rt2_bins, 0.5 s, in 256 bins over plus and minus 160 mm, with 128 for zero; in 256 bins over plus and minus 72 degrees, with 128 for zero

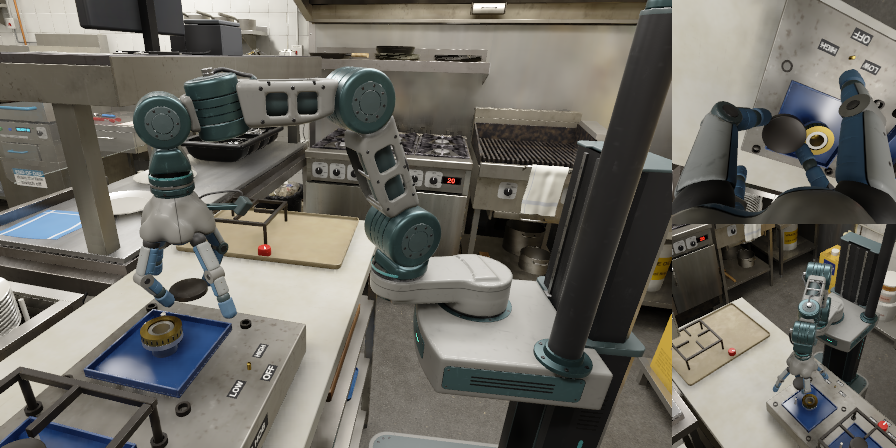R 562 231 1055, -1 -1 -100, 51 86 -1, 52, tips 0 -35 157, 100 0 155, 0 36 157, -97 0 156. Base. Camera 269 750 1400, 10 -92 -39, -99 -12 2

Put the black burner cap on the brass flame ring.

0 140 172 127 128 128 128 195 128 128 128 128 128 128 128 128 128 128 128 128 128 128 128
